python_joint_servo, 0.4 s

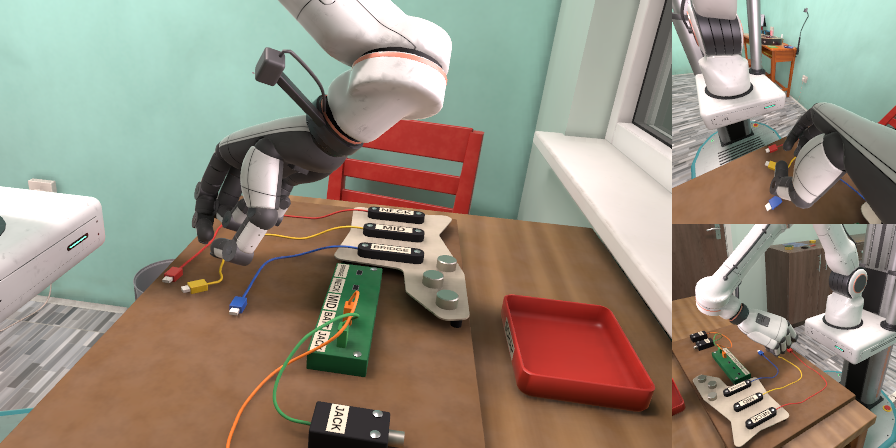R joints -1 29 101 -129 -115 93, 412 18 823, -36 -30 -89, -65 76 1, 10, tips 24 44 154, 25 90 157, 9 61 105, -14 57 93, -31 56 84. Torso joints 397. Base. Camera 621 -515 1106, -12 91 -40, 99 15 6
arm.servo_j([-0.010, 0.501, 1.769, -2.250, -2.004, 1.618])
arm.gripper.move(0.010)
arm.move_thumb(0.024, 0.044, 0.154)
arm.move_index(0.025, 0.090, 0.157)
arm.move_middle(0.009, 0.061, 0.105)
arm.move_ring(-0.014, 0.057, 0.093)
arm.move_little(-0.031, 0.056, 0.084)
torso.move(0.397)
base.move(0.000, 0.000, 0.000)

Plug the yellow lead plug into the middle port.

arm.servo_j([-0.010, 0.508, 1.772, -2.258, -1.991, 1.607])
arm.move_thumb(0.024, 0.043, 0.154)
arm.move_index(0.024, 0.090, 0.157)
arm.move_middle(0.009, 0.062, 0.106)
arm.move_ring(-0.014, 0.057, 0.094)
arm.move_little(-0.030, 0.056, 0.084)
